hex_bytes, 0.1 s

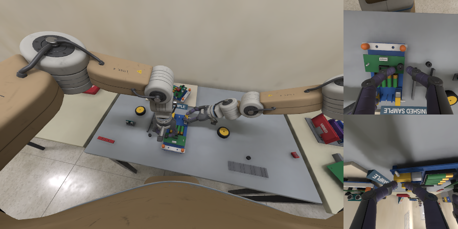R 84 529 368, -64 69 34, -47 0 -88, 14, tips 0 -15 146, 0 15 146. L -28 507 245, 0 100 1, -99 0 13, 23, tips 0 20 145, 0 -20 146. Base. Head 0 54. Camera 1382, 0 81 58, 100 0 0

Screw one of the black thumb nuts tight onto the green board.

800800800800800800E1B8008008008008008008068078067FF7FE537D06800800800800800800800800800800800
